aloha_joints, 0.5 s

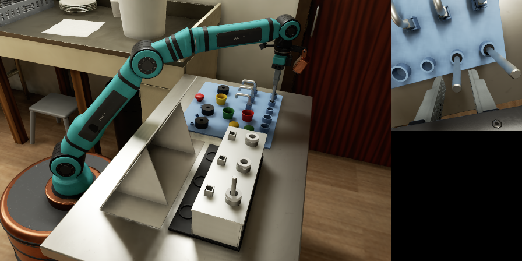R joints -26 34 49 0 97 30, 878 406 131, 0 0 -100, 7 100 0, 34. Base. Camera 913 -887 748, -23 78 -58, 95 31 3
[-0.461, 0.595, 0.850, -0.001, 1.696, 0.527, 0.31, 0.000, 0.000, 0.000]

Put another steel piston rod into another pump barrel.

[-0.461, 0.584, 0.898, -0.002, 1.656, 0.527, 0.31, 0.000, 0.000, 0.000]
